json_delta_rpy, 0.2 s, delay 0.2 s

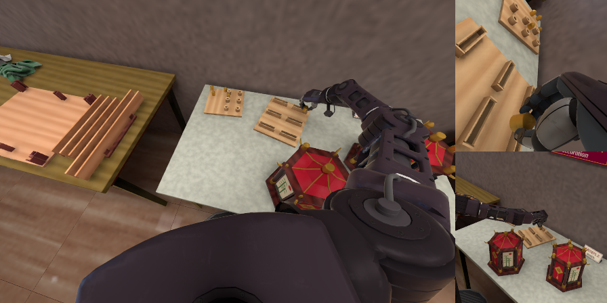R 552 -494 142, 19 -24 -95, 78 62 0, 14, tips 13 24 104, 20 51 105, 5 50 105, -8 36 47, -18 35 43. Base. Camera 113 -17 686, 46 -10 -88, -21 -98 0

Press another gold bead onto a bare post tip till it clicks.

{"arm": {"position": {"x": -2.4, "y": -0.3, "z": 22.9}, "rotation": {"roll": 0.0, "pitch": 0.0, "yaw": 2.8}, "grip": 0.00}}
